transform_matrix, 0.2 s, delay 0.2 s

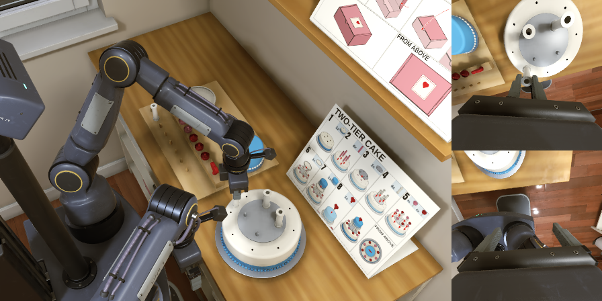R 200 -200 332, 0 0 -100, 0 -100 0, 110. L 429 -20 198, 0 0 -100, -37 -93 0, 21. Base. Camera 95 -614 1238, 28 55 -78, 88 -47 -1
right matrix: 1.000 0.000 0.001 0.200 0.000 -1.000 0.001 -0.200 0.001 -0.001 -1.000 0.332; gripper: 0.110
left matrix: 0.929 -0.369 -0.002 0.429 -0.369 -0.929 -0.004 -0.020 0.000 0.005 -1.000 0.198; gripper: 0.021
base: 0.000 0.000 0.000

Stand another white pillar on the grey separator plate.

right matrix: 1.000 0.000 0.001 0.200 0.000 -1.000 0.000 -0.201 0.001 0.000 -1.000 0.332
left matrix: 0.866 -0.501 0.002 0.439 -0.501 -0.866 -0.008 -0.107 0.006 0.006 -1.000 0.197; gripper: 0.000
